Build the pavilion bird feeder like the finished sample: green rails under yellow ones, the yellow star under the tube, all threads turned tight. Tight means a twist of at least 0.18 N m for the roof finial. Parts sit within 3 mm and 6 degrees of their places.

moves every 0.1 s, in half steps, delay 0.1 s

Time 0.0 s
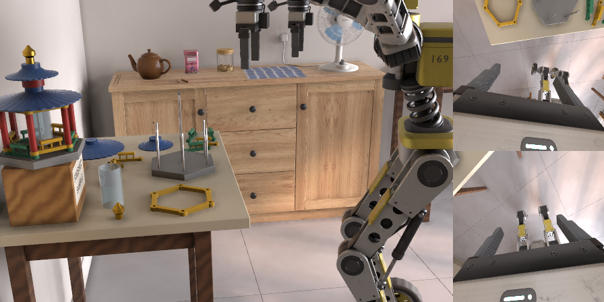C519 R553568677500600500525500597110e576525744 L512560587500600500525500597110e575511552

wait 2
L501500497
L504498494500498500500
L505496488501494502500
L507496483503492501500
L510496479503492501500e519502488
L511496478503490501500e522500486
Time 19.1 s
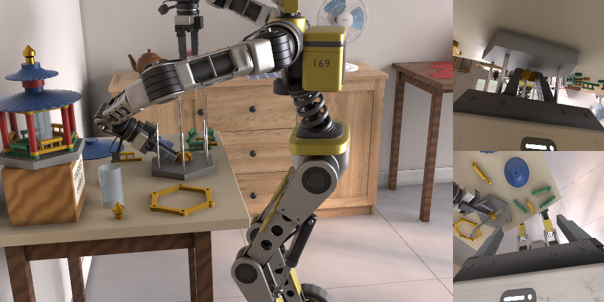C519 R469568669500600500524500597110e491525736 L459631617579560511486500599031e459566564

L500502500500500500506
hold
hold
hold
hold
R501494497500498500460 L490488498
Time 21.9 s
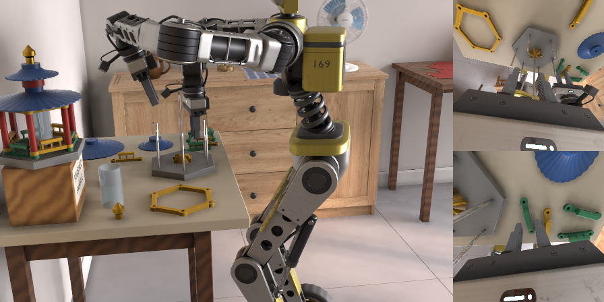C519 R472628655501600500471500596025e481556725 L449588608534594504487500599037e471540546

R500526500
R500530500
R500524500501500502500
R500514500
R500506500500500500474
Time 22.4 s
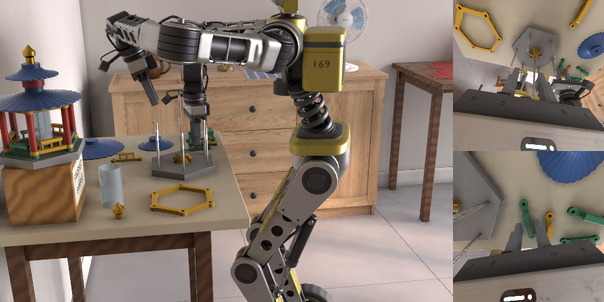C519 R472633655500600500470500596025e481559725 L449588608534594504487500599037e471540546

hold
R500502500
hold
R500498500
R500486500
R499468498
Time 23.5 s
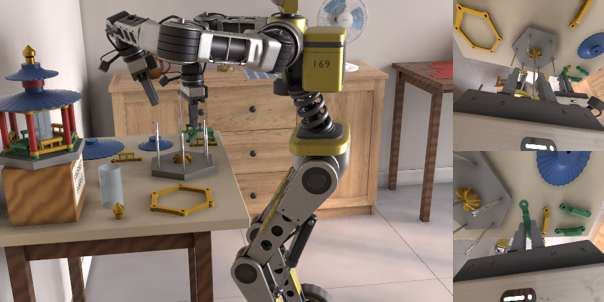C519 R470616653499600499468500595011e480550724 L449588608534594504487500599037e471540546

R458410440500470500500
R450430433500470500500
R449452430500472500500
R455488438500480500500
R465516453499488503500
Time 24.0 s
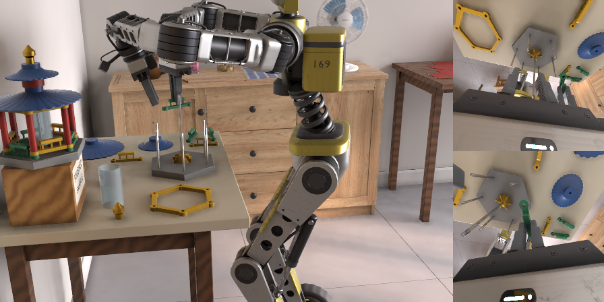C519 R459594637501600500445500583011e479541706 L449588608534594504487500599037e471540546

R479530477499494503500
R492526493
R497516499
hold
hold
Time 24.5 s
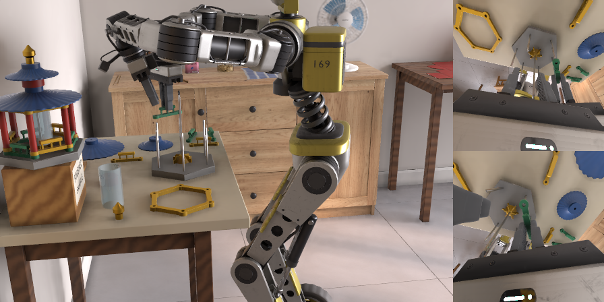C519 R454599631500600500440500580011e478544699 L449588608534594504487500599037e471540546

hold
R501502502
R501508502
R500512500
R500512500
R500510500
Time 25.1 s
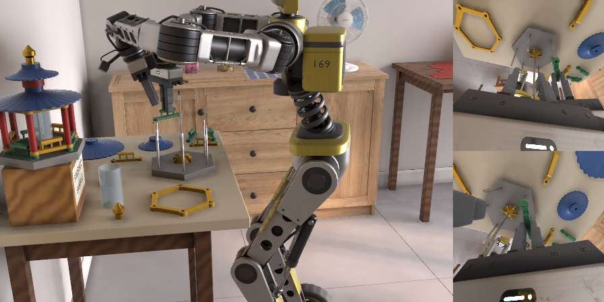C519 R454601631500600500440500580011e478545699 L449588608534594504487500599037e471540546

R500510500
R500512500
R500510500
hold
hold
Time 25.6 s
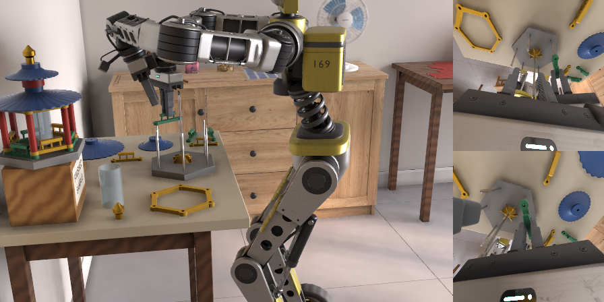C519 R454603631500600500440500580011e478546699 L449588608534594504487500599037e471540546

hold
R500514500
R500532500
R500560500
R500580500
R500584500
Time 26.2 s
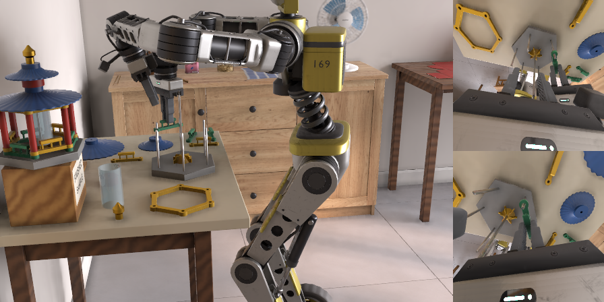C519 R454610631500600500440500580011e478550699 L449588608534594504487500599037e471540546

R500574500
R500554500
R500534500
R500516500
R500508500500500500511
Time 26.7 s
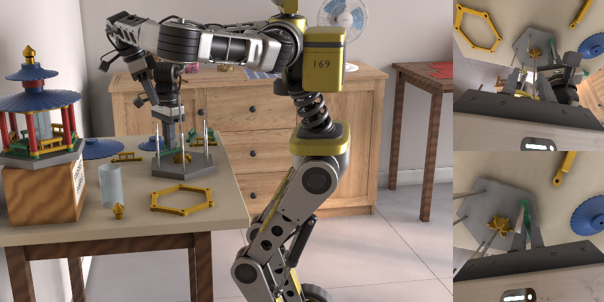C519 R454628631500600500440500580011e478559698 L449588608534594504487500599037e471540546

hold
hold
hold
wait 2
L500492500
L500484500
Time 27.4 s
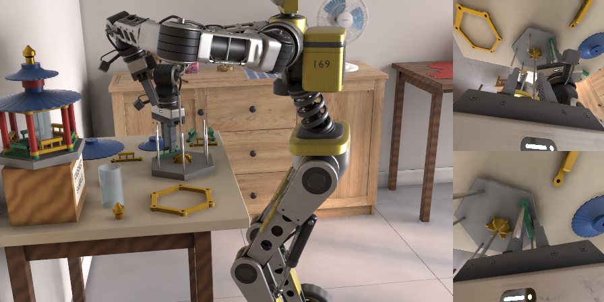C519 R454629631500600500440500580022e478560698 L449588608534594504487500599037e471540546

L500490500
L500502500
L500512500
L500514500
L500510500
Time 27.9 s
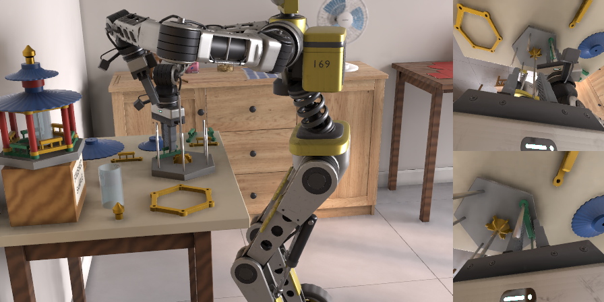C519 R454629631500600500440500580022e478560698 L449587608534594504487500599037e471540546

hold
hold
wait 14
R500498500
R500486500
R498472505500502500500
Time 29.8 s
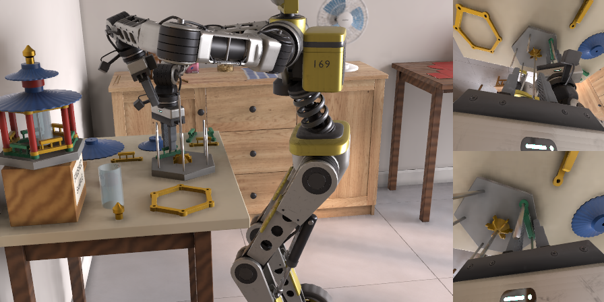C519 R454628631500600500440500580022e478559698 L449588608534594504487500599037e471540546

R493472530500512500500
R490482555500528500500
R490494577500548500500
R496502589499564498500
R505506594499574498500
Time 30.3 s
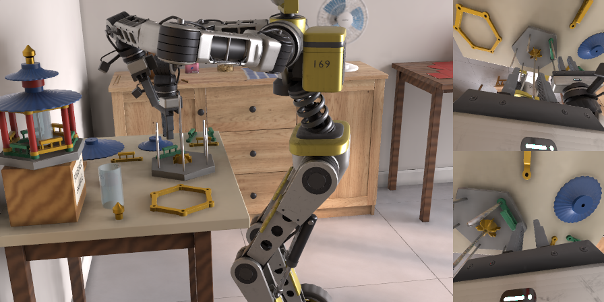C519 R452623644500600500463500593022e478556708 L449588608534594505487500599037e471540546

R514504589500580500500
R522502583502582499500e519484578
R528500578502582499504e525486575
R535496574500582500500e529492575
R543494570500582500500e535490574
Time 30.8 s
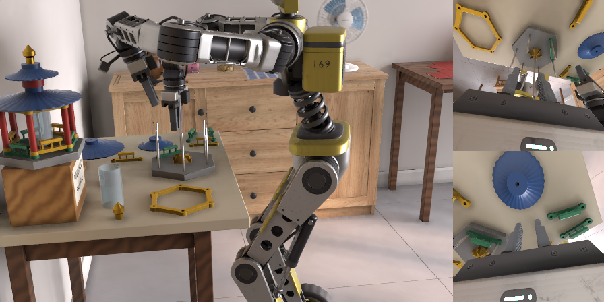C519 R457624667500600500537500593026e483553731 L449588608534594505487500599037e471540546

R551492566499582498500
R560492561499580498500
R567494558502576499500
R571498551502570499500
R562510538500558500500
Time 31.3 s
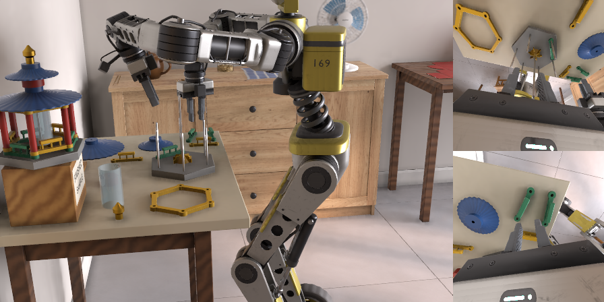C519 R473622684500600500590500544026e494552750 L449588608534594504487500599037e471540546

R551522526499542498500
R531528513501522497500
R513524504502508499500
R504514500
hold
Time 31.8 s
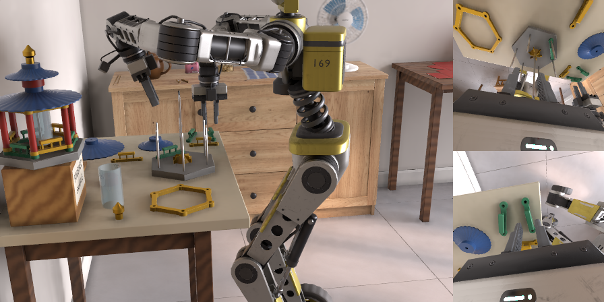C519 R483627689500600500598500519026e500555757 L449588608534594505487500599037e471540546

hold
R500500500
R500502500
R500514500
R500526500
R500528500
R500524500
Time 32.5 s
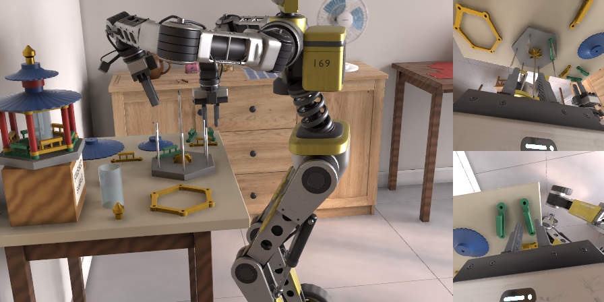C519 R483630689500600500598500520026e500557757 L449588608534594504487500599037e471540546

R500516500
R500508500500500500474e497496499
hold
hold
hold
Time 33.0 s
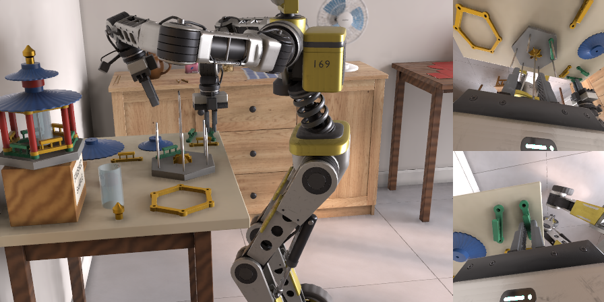C519 R483634689500600500598500520011e499558756 L449588608534594504487500599037e471540546

R500498500
R500486500
R500470496
R501444479
R499424462
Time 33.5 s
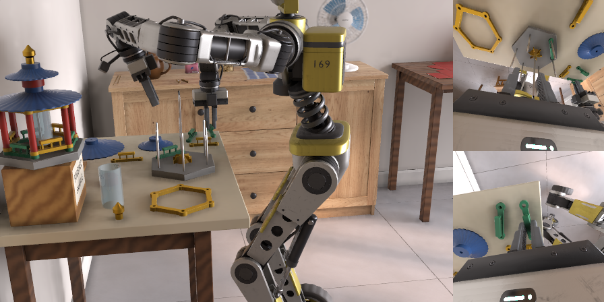C519 R483630688500600500598500519011e499556756 L449588608534594504487500599037e471540546

R498418438500502500500
R497424419500504500500
R497432405500504500500
R498438398499504498500e449464409
R496446394499504498500e456466399
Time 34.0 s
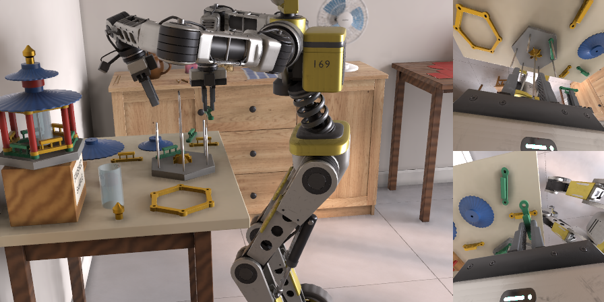C519 R482609668500600501599500517011e489546742 L449588608534594504487500599037e471540546

R497450392498504501500e464470399
R497456392498504501500e473474395
R496460390498504501500
R497468387
R497478392500502500500
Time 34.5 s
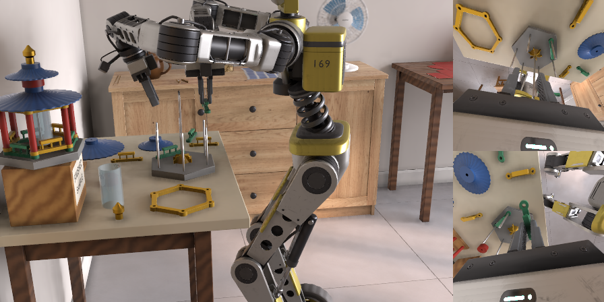C519 R481597639500600500599500513011e480538714 L449588608534594504487500599037e471540546

R498494407
R497512428498502501500
R497522459
R499524485
R499514498
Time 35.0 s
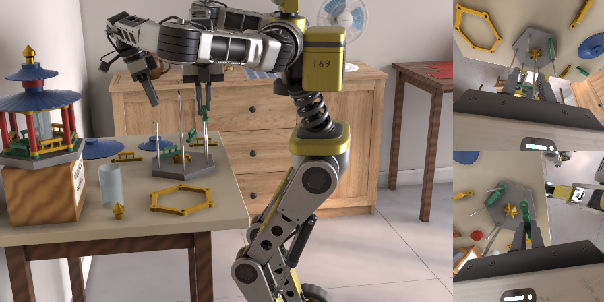C519 R481598619500600500599500512011e480539692 L449588608534594504487500599037e471540546

hold
hold
R501504502
R499508503
R498510501
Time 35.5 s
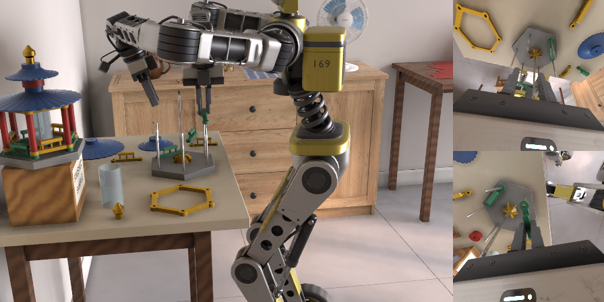C519 R481599620500600500599500512011e480540692 L449588608534594504487500599037e471540546

R500510500
R502512499
R500512500501500502500
R500512500
R500510500
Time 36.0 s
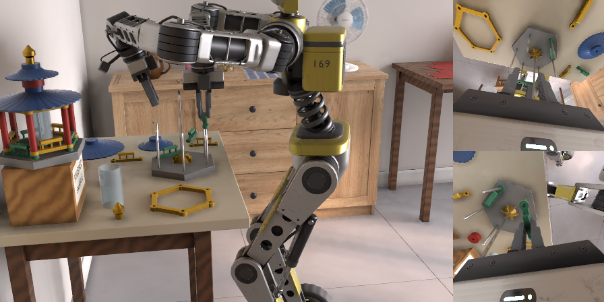C519 R481602620499600500599501512011e479541691 L449588608534594504487500599037e471540546

hold
hold
R500502500
R500514500
R500532500
R500558500
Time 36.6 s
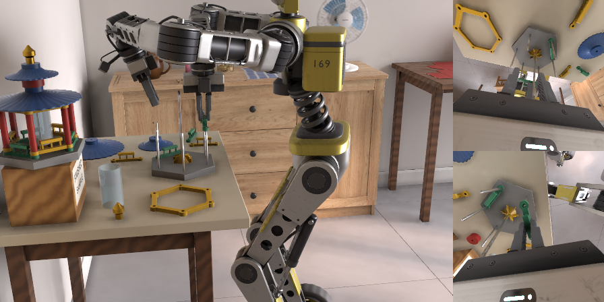C519 R481605620499600500599501512011e479542691 L449588608534594504487500599037e471540546

R500580500
R500584500
R500574500
R500554500
R498532501
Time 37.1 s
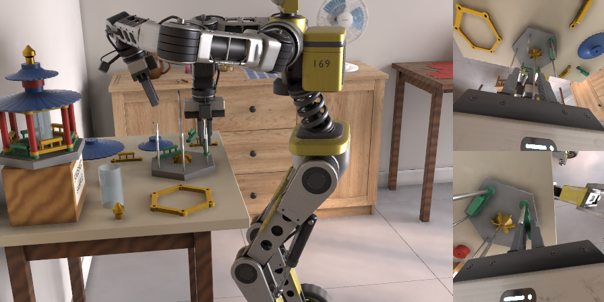C519 R481624620500600500599500512011e479551689 L449588608534594504487500599037e471540546

R501516502
R500508500500500500511
hold
hold
hold
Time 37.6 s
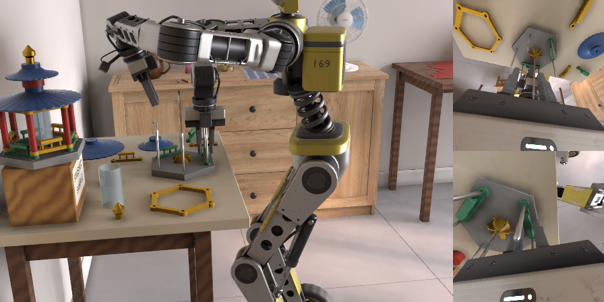C519 R481629620499600500599501512022e479554689 L449588608534594504487500599037e471540546

hold
hold
R500486500
R500468500 L500498500
R501436506 L500488504
R505410513 L502480513500504500500
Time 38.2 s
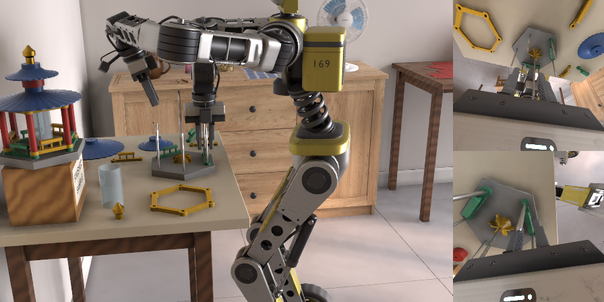C519 R481624620499600500599501512022e479552689 L449588608534594504487500599037e471540546

R509396527 L506494530499516503500
R514396545 L513516547501530506489
R517408570 L517538563500544509500
R520426588 L517550574501556511500e458496564
R519448605 L516554580504566512500
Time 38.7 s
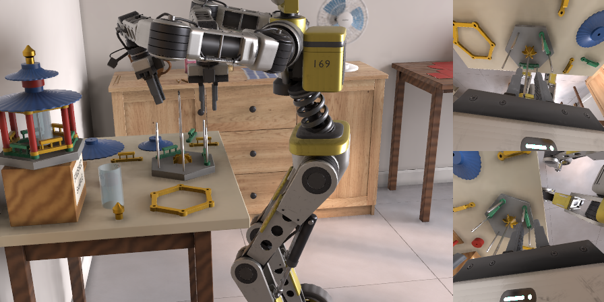C519 R484597632499600500599501512022e479538702 L452591620529596496513500599026e466539554

R520464613 L516552580504570512500
R515478618 L517548581506570512500
R512490620 L518542583510572511500
R509498623 L516538584511572508500
R506502622 L517536586511572508500e481514582
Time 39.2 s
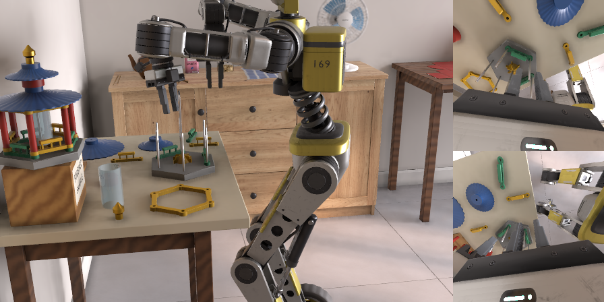C519 R488590663499600500599501512022e486535732 L456604642513598487572500570026e455541575

R502504623 L518534589513570507500e487510581
R500504623 L519532591513570507500
R497504623 L519532596513568504500
R496504621 L521530599513564503500
R496500621e610518565 L523534598512558501500
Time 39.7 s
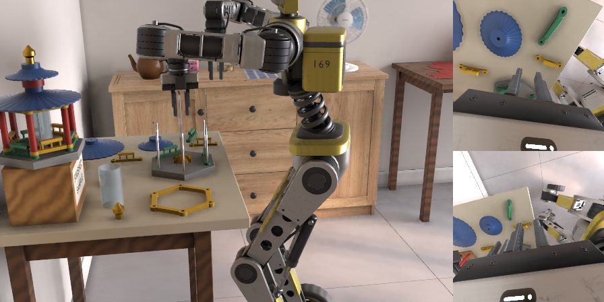C519 R488590696499600500599501512022e508541762 L461613667501600494599500511026e452546597

R497496618 L522538592509548500500
R499492604 L518546571506530499500
R501492582 L512550550504512500500
R501492555 L506542526
R501494533 L503528510
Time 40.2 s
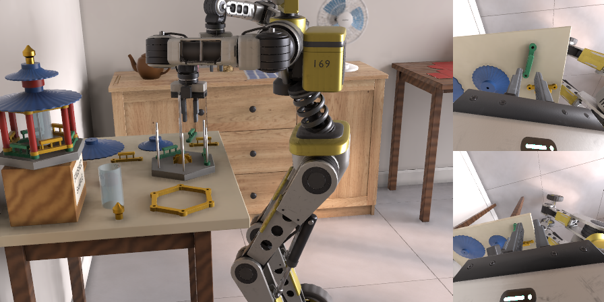C519 R488589723499600500599501512022e535546776 L466625687500600500598500481026e454555616

R499498516 L500514500500500500500
hold
hold
L500500500
L500502500e500496500
L498512501e501502502
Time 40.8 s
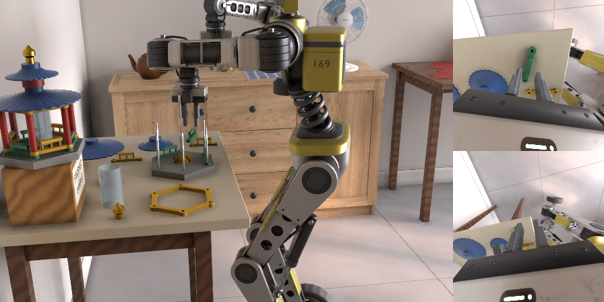C519 R488588726500600500599500512022e538547776 L466628687500600500598500481026e455557618

L498524501e502510504
L499528498e502514504
L499524498e501508502
L500516500e501506502
L500506500500500500474
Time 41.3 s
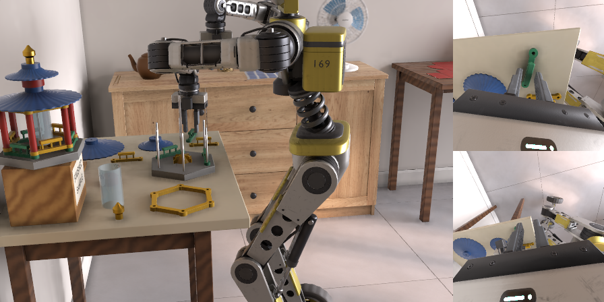C519 R488589726500600500599500512022e538547776 L466634687500600500598500481026e455559618

hold
L500500500
hold
L500498500
L500486500
L498468496500498500500
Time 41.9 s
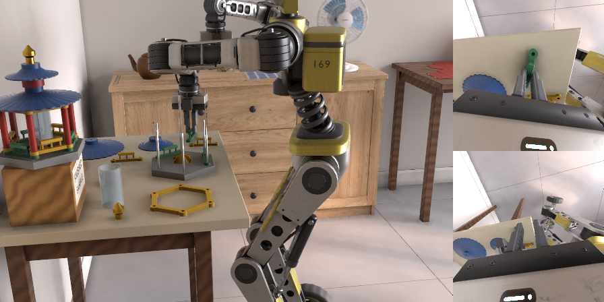C519 R488588726499600500599500512022e538547776 L466633687500600500598500481011e455559619

L490444485500494500500
L482424469500488500500
L470418446500476500500
L462424425500466500500
L457436412499458498500e492456405
